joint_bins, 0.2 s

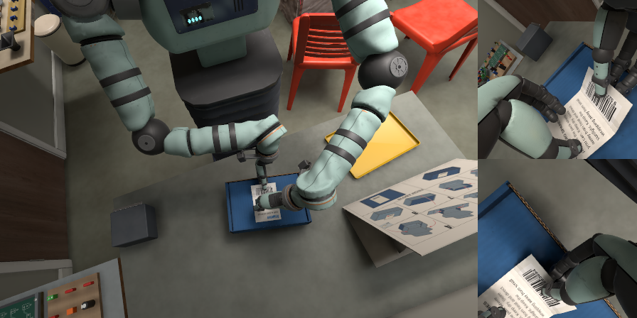R joints 44 8 -74 86 62 -112 -57, 377 13 100, 80 -13 -58, -59 -3 -81, 0, tips 13 35 105, 18 45 105, 3 43 105. L joints 52 26 -67 70 109 -62 -43, 438 13 115, 0 0 -100, 13 99 0, 33, tips 13 -17 104, 18 -62 105, 3 -62 105. Torso joints 409. Base. Camera 555 -33 803, -38 -1 -93, 25 96 -11

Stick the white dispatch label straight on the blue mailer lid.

127 127 127 127 126 129 128 0 128 128 128 128 128 128 128 128 128 128 122 124 119 129 131 122 106 128 128 128 128 128 128 128 128 128 128 128 128 128
